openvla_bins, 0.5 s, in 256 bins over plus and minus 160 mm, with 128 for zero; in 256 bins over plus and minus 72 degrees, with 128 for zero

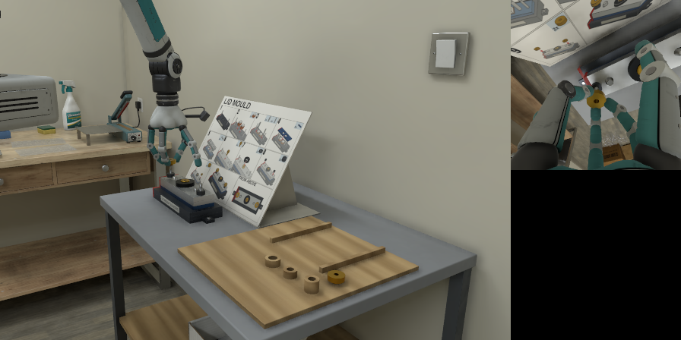R -235 -31 1273, 0 96 26, -73 18 -66, 25, tips 0 -19 146, 89 -29 145, 13 18 146, -12 17 147, -96 -32 142. Base. Camera 413, 1 -97 -26

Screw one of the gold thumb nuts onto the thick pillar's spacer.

128 133 130 128 128 128 17 128 128 128 128 128 128 128 128 128 128 128 128 128 128 128 128 128 128
